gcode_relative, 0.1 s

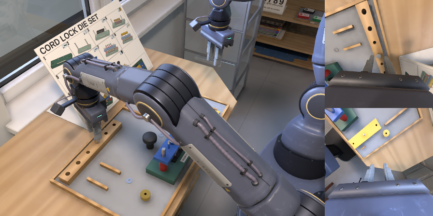R 415 -306 160, 0 1 -100, 86 -51 0, 26. L 622 100 77, 0 0 -100, 92 -39 0, 29. Base. Camera 147 561 740, 35 -65 -67, -88 -47 0

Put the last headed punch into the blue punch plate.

T2 G91 G1 X-0.4 Y-0.6 Z-2.9
